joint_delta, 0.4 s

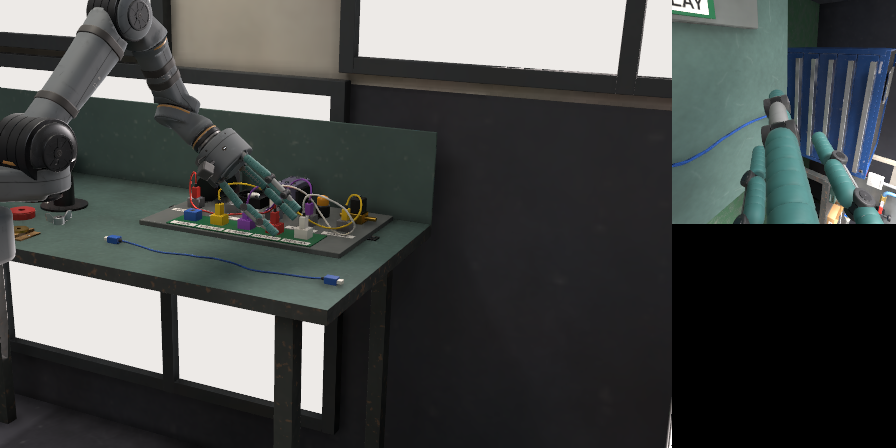R joints 53 -46 37 114 -94 59 -3, 519 -396 107, 7 -77 -63, 68 -43 60, 60. Torso joints 746. Base. Camera -859 -1101 555, 88 38 -29, 41 -91 3

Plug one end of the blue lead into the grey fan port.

R505520619479375577458500
